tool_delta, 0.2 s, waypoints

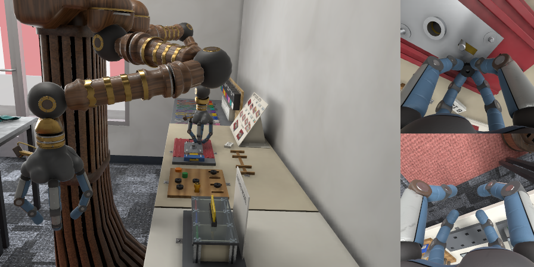R -325 445 728, 0 100 0, 93 0 37, 60, tips 0 -40 179, 40 0 179, 0 40 179, -40 0 179. L 30 591 1818, 0 100 0, -99 0 16, 22, tips 0 22 178, 20 -3 178, -5 -20 178, -21 4 178. Base. Camera 644, 2 29 96, 100 -5 0

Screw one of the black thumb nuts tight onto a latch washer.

R500500500500500500499t500500500i500500501m500500501r500500501 L500500498500500502501t500501500i501500500m500499500r499500500 B500500500
